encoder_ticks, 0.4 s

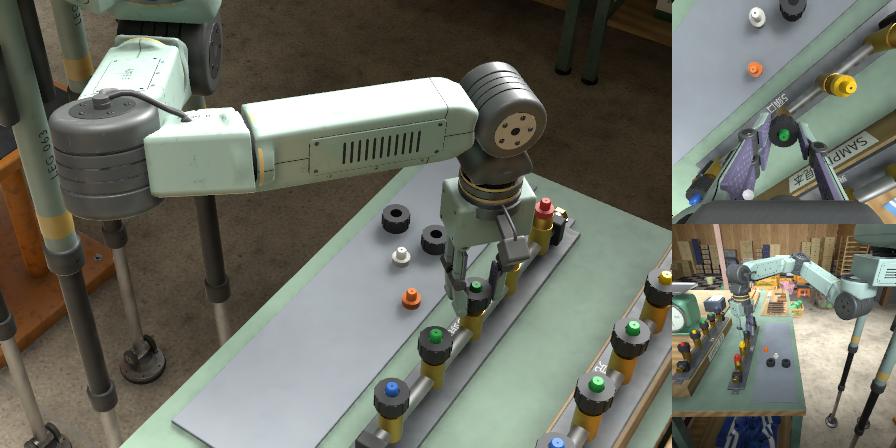R joints 60 108 -85 113 -72 87 93, 672 -14 96, 1 0 -100, 64 76 0, 33. Torso joints 614. Camera 985 -719 916, -42 59 -69, 82 58 0
2735,3280,1079,3329,1234,3040,3102,33,614

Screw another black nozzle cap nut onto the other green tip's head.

2737,3279,1076,3329,1237,3037,3492,44,613
